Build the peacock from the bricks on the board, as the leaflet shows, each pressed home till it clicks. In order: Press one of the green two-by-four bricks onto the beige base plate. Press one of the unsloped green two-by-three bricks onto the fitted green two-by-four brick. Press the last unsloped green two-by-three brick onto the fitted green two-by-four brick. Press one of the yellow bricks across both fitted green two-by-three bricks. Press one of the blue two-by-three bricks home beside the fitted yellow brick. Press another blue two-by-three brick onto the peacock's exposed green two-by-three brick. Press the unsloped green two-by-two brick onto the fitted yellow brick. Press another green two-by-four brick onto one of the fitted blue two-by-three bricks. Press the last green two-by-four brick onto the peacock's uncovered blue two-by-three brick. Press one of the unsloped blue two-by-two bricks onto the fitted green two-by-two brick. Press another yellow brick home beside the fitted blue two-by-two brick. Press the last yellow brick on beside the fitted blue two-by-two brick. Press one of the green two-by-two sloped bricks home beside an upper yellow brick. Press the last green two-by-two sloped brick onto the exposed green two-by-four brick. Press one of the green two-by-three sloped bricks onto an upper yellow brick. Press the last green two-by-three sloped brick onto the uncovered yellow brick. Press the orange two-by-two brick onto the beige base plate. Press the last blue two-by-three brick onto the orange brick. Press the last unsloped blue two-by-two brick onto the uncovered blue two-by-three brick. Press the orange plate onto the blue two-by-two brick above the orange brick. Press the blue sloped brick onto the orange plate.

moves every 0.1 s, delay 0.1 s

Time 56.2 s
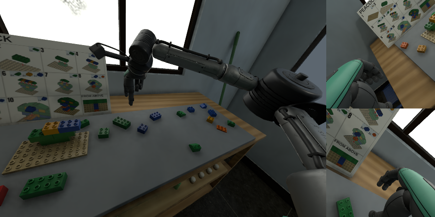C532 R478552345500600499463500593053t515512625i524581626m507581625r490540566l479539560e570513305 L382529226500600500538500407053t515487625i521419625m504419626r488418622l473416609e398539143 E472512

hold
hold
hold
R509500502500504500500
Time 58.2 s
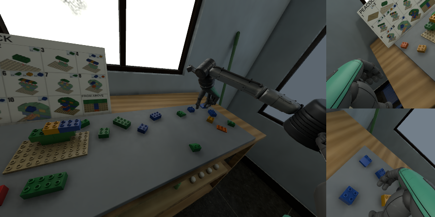C532 R573563375499600500592501539053t515512625i524581626m507581625r490540566l479539560e598522296 L382529226500600500538500407053t515487625i521419625m504419626r488418622l473416609e399539143 E472512

R556506517501526499500e490499507
R542504513501519499500
R526501508501512499500
R512501504500506499500
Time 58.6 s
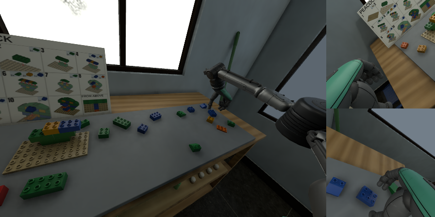C532 R592565381499600500599501510053t515512625i524581626m507581625r490540566l479539560e594522298 L382529226500600500538500407053t515487625i521419625m504419626r488418622l473416609e399539143 E472512

hold
hold
hold
R497507500t500505500i500495500m500495500
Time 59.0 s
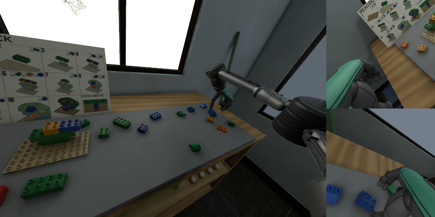C532 R593565382500600500600500508053t515512625i524581626m507581625r490540566l479539560e593523299 L382529226500600500538500407053t515487625i521419625m504419626r488418622l473416609e399539143 E472512

R495515500501499500500
R496520500i500495500m500495500
R499519500t500504500i500494500m500495500
R500513500t500504500i500494500m500495500
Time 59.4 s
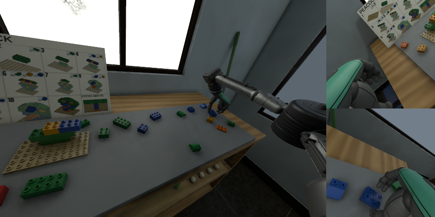C532 R591573382500600500600500509042t515517625i524576626m507575625r490540566l479539560e594525299 L382529226500600500538500407053t515487625i521419625m504419626r488418622l473416609e399539143 E472512

R501505500t500504500i500494500m500495500
Rt500504500i500494500m500495500
Rt500505500i500494500m500495500
Rt500505500i500494500m500495500
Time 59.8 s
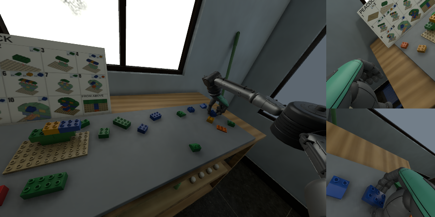C532 R591574382500600501600500509031t515522625i524568626m507569625r490540566l479539560e594526299 L382529226500600500538500407053t515487625i521419625m504419626r488418622l473416609e399539143 E472512

Rt500505500i500494500m500495500
Rt500502499i500498499m499500500
Rt501511497i499494498m500497498r500501498l500501499
Rt502521494i498491497m499493497r500500497l501500497
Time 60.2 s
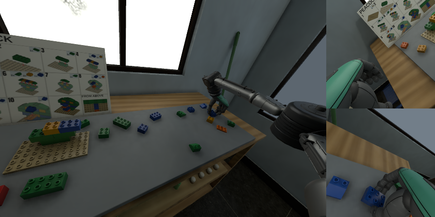C532 R591574382500600501600500509028t515523624i524566626m506567625r490540566l479539560e594526299 L382529226500600500538500407053t515487625i521419625m504419626r488418622l473416609e399539143 E472512

Rt502526492i498487496m500489496
R499498499r500500497l501501497
R497492498t502524493i498486496r500500497l501500497
R493485497500498500500
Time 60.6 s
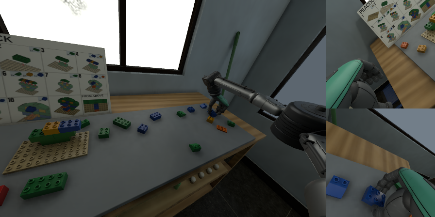C532 R591573382500600501600500509026t515525624i524566626m507566625r490540562l479540556e594525299 L382529226500600500538500407053t515487625i521419625m504419626r488418622l473416609e399539143 E472512

R480481491500493500500m499489496r500500497l500500498
R464480483500488500500e509490493
R451484476499484500500t503524493i498487496r500500497l500500498
R442489472499482500500
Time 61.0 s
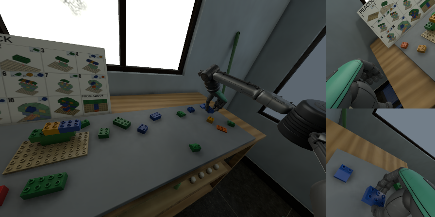C532 R574565374500600500596500529026t515525624i524565626m506566625r491540559l479539553e597523296 L382530226500600500538500407053t515487625i521419625m504419626r488418622l473416609e399539144 E472512

R438493471499481500500r499501498l500501498
R437494471499480500500
R437494470499480500500e492492505
R437493470499480501500r500501499l500501499e485489505
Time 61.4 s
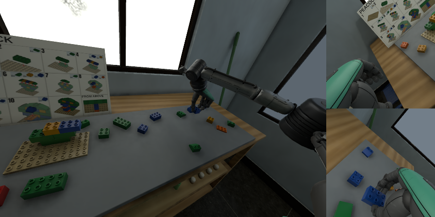C532 R550563362501600501585499552026t515525624i524565626m506566625r490541557l479541552e595521297 L382530226500600500538500407053t515487625i521419625m504419626r488418622l473416609e399539143 E472512

R437493470499480501500e482489508
R437494470499480500500e478491510
R437493470499479501500r500502499e474490510
R437493470499479501500e470489510
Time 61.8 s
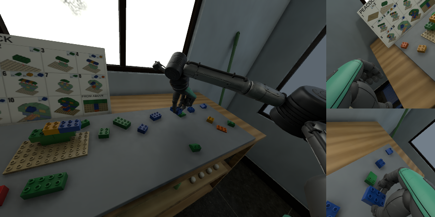C532 R524559349501600501566499575026t515525624i524565626m506566625r490542556l478541551e586516301 L382529226500600500538500407053t515487625i521419625m504419626r488418622l473416609e399539143 E472512

R437494470499480501500e466490510
R437493470499480500500e465488508
R438493470499480500500e461490507
R438492470499480501500e461492505
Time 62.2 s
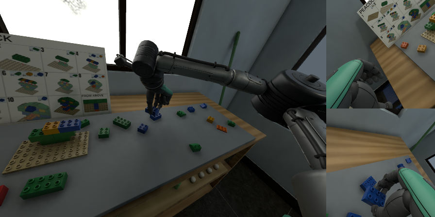C532 R497556336501600500540499591026t515525624i524565626m506566625r490543556l478541551e570511304 L382529226500600500538500407053t515487625i521419625m504419626r488418622l473416609e399539143 E472512

R438495469499480501500e459491502
R438494470500480501500
R438492470500480501500
R439493470500480501500e455497495
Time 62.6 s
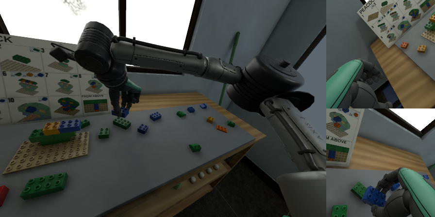C532 R467553321502600500508500600026t515525624i524565626m506566625r490543556l478541551e551508304 L382530226500600500538500407053t515487625i521419625m504419626r488418622l473416609e399539143 E472512

R439493470500480501500e456495491
R438493471500480501500e457496488
R438492471500480501500e455498485
R439493471500480501500e456502483
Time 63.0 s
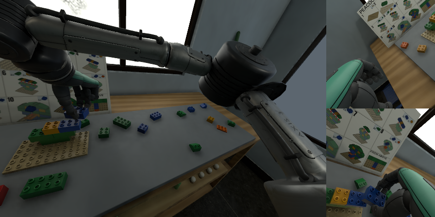C532 R444551310502600500482500598026t515525624i524565626m506566625r490543556l478541551e531507299 L382529226500600500538500407053t515487625i521419625m504419626r488418622l473416609e399539143 E472512

R444496473500481501500e459504482
R452503477500483501500e466507484
R470512486500488501500
R489522495500493501500
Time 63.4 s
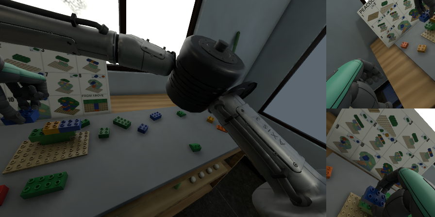C532 R424552300503600500459501591026t515525624i524565626m506566625r490543556l478541551e517509292 L382529226500600500538500407053t515487625i521419625m504419626r488418622l473416609e399539144 E472512

R501521502
R505516504
R503508502
hold
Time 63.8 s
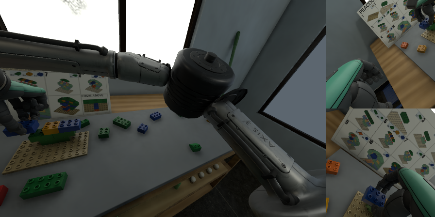C532 R424559301501600500456501590026t515525624i524565626m506566625r490543556l478541551e518513294 L382529226500600500538500407053t515487625i521419625m504419626r488418622l473416609e399539143 E472512

hold
R501500500
R501500501500500501500
R503501502501501502500
R505502504501502503500
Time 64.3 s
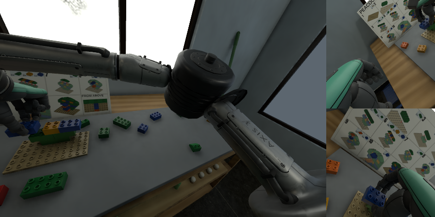C532 R424559301500600500457500590026t515525624i524565626m506566625r490543556l478541551e519513295 L382529226500600500538500407053t515487625i521419625m504419626r488418622l473416609e399539143 E472512

R505502504
R505502503
R503502501
R501503501
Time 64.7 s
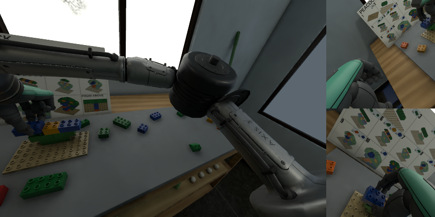C532 R426560302498600501458498591026t515525624i524565626m506566625r490543556l478541551e522513297 L382529226500600500538500407053t515487625i521419625m504419626r488418622l473416609e399539143 E472512

R500503500
R500503500
R501504500
R501505500
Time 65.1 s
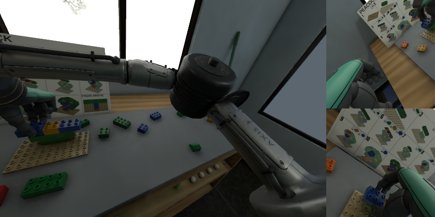C532 R426562303498600501458498591025t515525624i524565626m506566625r490543556l478541551e522514297 L382529226500600500538500407053t515487625i521419625m504419626r488418622l473416609e399539143 E472512

R501507501500500499500e498499499
R502509501
R502509501
hold
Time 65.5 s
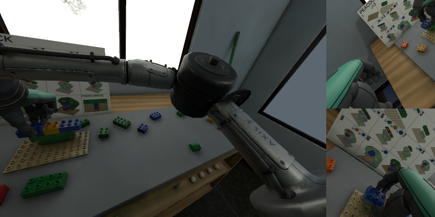C532 R426563303498600501458498591025t515525624i524565625m506566625r490543556l478541551e522513297 L382529226500600500538500407053t515487625i521419625m504419626r488418622l473416609e399539144 E472512

hold
R501504501t501512497i499493498m500495498
R500502500500500500500t499500500i500499500m500499500
R500501500t500499500i500501500m500501500
R501499500t500499500i500502500m500502500
R502493500t500499500i500502500m500502500
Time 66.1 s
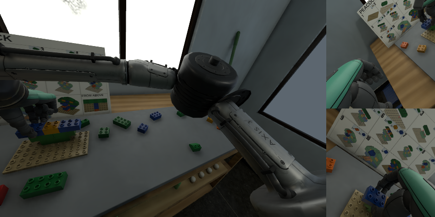C532 R426563303498600501458498591029t515522624i524567626m506567625r490543556l478541551e522513297 L382529226500600500538500407053t515487625i521419625m504419626r488418622l473416609e399539143 E472512

R505485502500501500500t500498500i500503500m500503500
R517481507500502500500t500492500i500510500m500508500r500499504l500500502
R531481513500503499500t500489500i500513500m500512501l500499503
R546487519499505499500t500492500r500498507l500498506e539490513
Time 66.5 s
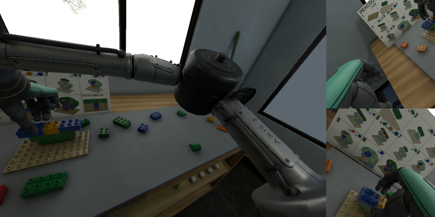C532 R432557305498600501460498591039t515518624i524573626m506573625r490542558l478541552e528511299 L382529226500600500538500407053t515487625i521419625m504419626r488418622l473416609e399539144 E472512

R555494523499506499500m500506500
R557501524499507499500r500500503l500500503
R551506521499506499500r500500502l501500502
R535516515499504499500r500500502e530507506
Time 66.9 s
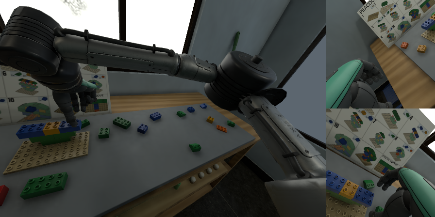C532 R454555314499600501468499595053t515512624i524581626m506581625r490541563l478540557e549511305 L382529226500600500538500407053t515487625i521419625m504419626r488418622l473416609e399539143 E472512

R520524508e517506503
R508523503500501499500l500500501e507508503
R503516501r500499501l500500501e500507502
R501510500e500503501
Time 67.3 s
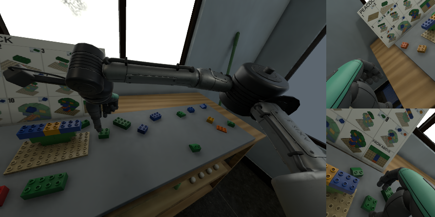C532 R462564317500600500471500596054t515512624i524581626m506581625r490541565l479539559e554514307 L382529226500600500538500407053t515487625i521419625m504419626r488418622l473416609e399539144 E472512

Re500500500
R500500499
hold
R500501500
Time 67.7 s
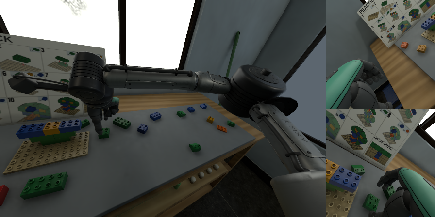C532 R462565317500600500471500596054t515512624i524581626m506581625r490540566l479539559e554514306 L382529226500600500538500407053t515487625i521419625m504419626r488418622l473416609e399539143 E472512

R503507500
R506514499
R505515499
R502513500
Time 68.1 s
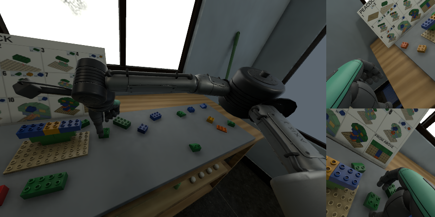C532 R463569317500600500471500596054t515512624i524581626m506581625r490540566l479539559e555516307 L382529226500600500538500407053t515487625i521419625m504419626r488418622l473416609e399539143 E472512

R500511500
R500509500
R500505500
hold
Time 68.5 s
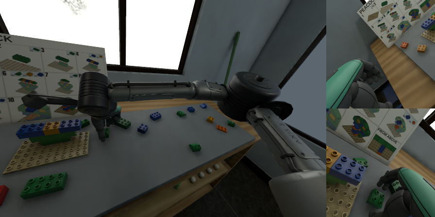C532 R464574317500600500471500596054t515512624i524581626m506581625r490540566l479539559e555518308 L382529226500600500538500407053t515487625i521419625m504419626r488418622l473416609e399539143 E472512

R500500499
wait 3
Rt500505500i500495500m500495500
hold
Rt500505500i500495500
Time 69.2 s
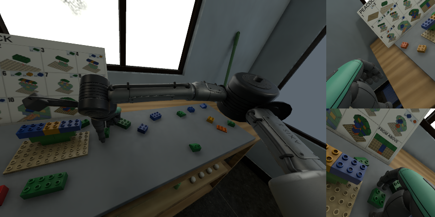C532 R464574317500600500471500596049t515514624i524579626m506579625r490540566l479539559e555518308 L382529226500600500538500407053t515487625i521419625m504419626r488418622l473416609e399539143 E472512

Rt500504500i500494500m500495500
Rt500504500i500494500
Rt500504500i500494500m500496500
Rt500504500i500494500m500496500
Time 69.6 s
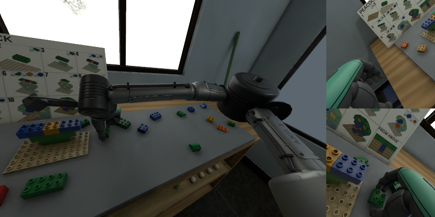C532 R464574317500600500471500596038t515519624i524572626m506573625r490540566l479539559e555518308 L382529226500600500538500407053t515487625i521419625m504419626r488418622l473416609e399539143 E472512

Rt500504500i500494500m500496500
Rt500504500i500494500m500496500
Rt500504500i500494500m500496500
Rt500499500i500499499m500496500
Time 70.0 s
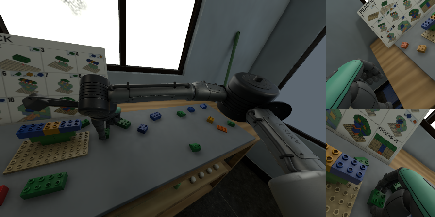C532 R464574317500600500471500596029t515522625i524566626m506568625r490540566l479539559e555518308 L382529226500600500538500407053t515487625i521419625m504419626r488418622l473416609e399539143 E472512

Rm500496500
Rt500506499i499495499m500499500
Rt501517496i499490498m500496498r500501498l500500499
Rt502526494i498487497m500493497r500500497l500500497
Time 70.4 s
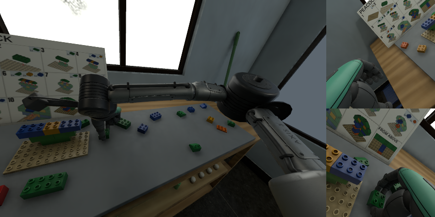C532 R464574317500600500471500596028t515521625i524564626m506566625r490540566l479539559e555518308 L382529226500600500538500407053t515487625i521419625m504419626r488418622l473416609e399539143 E472512

Rt503527492i498486495m500490495l501500497
Rm499490496r500500497
Ri498485495r500500497l501501498
Rl500500498
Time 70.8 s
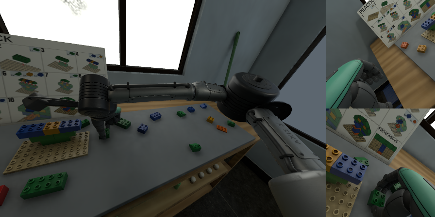C532 R464574317500600500471500596025t514524624i524564626m506566625r490540562l479539556e555518308 L382529226500600500538500407053t515487625i521419625m504419626r488418622l473416609e399539143 E472512

Rr500500497l500500498
Rl500500498
hold
Rr500501498l500501498
hold
hold
Rt504525492r499501498l500501499
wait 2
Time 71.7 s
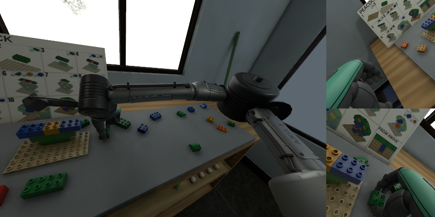C532 R464574317500600500471500596025t514524624i524564626m506566625r490541557l478541552e555518308 L382529226500600500538500407053t515487625i521419625m504419626r488418622l473416609e399539143 E472512

R500489500
R500477500r500502499e501488497
R498460499e499482495
R492451497500499499500e493480494
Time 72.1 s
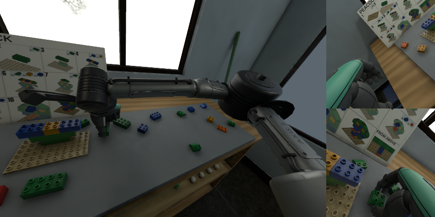C532 R463567317500600500471500596025t515524624i524564626m506566625r490542556l478542551e555514306 L382529226500600500538500407053t515487625i521419625m504419626r488418622l473416609e399539143 E472512

R476459491500496499500e479482492
R460476485500494499500e464488492
R447492480500492500500e452495490
R443501478500491500500e450500488
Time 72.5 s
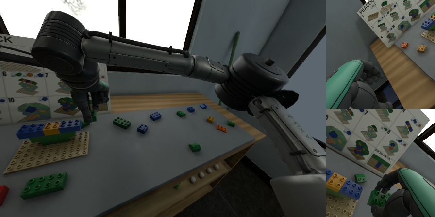C532 R451553313501600500465500594025t515524624i524564626m506566625r490543556l478542551e540509303 L382529226500600500538500407053t515487625i521419625m504419626r488418622l473416609e399539143 E472512

R455504482501493500500
R472502489501496500500
R487500495501498501500t504525493i497484495
R496500498
